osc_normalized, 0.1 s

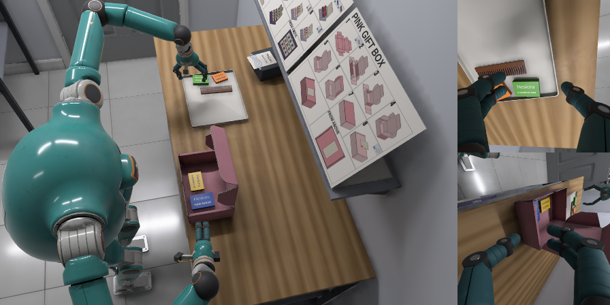R 357 -215 964, 11 77 -62, 10 61 78, 39, tips 0 -29 145, 12 27 147, -12 28 146. L 441 472 919, 15 2 -99, -95 29 -14, 82, tips 0 50 146, 12 -49 147, -12 -49 147. Base. Camera 282 -591 2120, 16 49 -86, 97 -21 7

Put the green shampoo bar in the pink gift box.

[0.000, 0.000, 0.000, 0.000, 0.000, 0.000, 0.38, 0.000, 0.000, 0.000, 0.000, 0.000, 0.000, 0.000, 0.000, 0.000, 0.059, 0.084, -0.016, 0.030, -0.031, 0.151, -0.32, 0.000, 0.000, 0.000, 0.000, 0.000, 0.000, 0.000, 0.000, 0.000, 0.000, 0.000, 0.000]
